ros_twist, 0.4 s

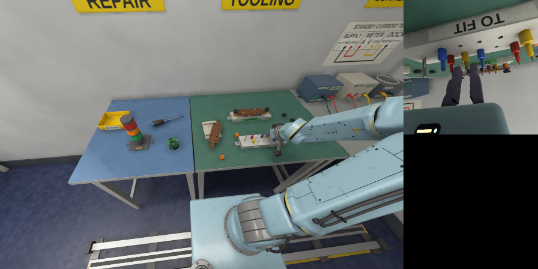R 425 -207 60, 62 1 -79, -1 100 0, 16. Base. Camera 17 177 585, 64 -6 -77, -10 -100 0

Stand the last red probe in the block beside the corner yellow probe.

twist: {linear: {x: 0.000, y: 0.000, z: 0.068}, angular: {x: 0.00, y: 0.00, z: 0.00}}
gripper: {position: 0.016}
cmd_vel: {linear: {x: 0.000, y: 0.000}, angular: {z: 0.000}}
